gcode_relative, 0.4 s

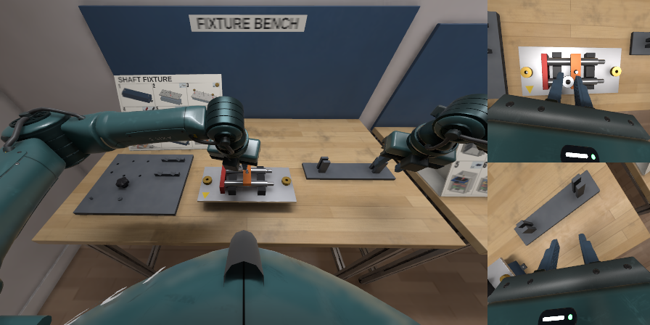R 431 -398 152, 37 -17 -91, -40 -92 1, 38. L 439 12 147, 39 -9 -92, -23 -97 0, 21. Base. Head 0 46. Camera 110 0 492, 70 0 -72, 0 -100 0

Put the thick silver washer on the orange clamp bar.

T2 G91 G1 X1.4 Y-13.5 Z-10.5 A-0.3 B0.1 C-1.2 S0.0
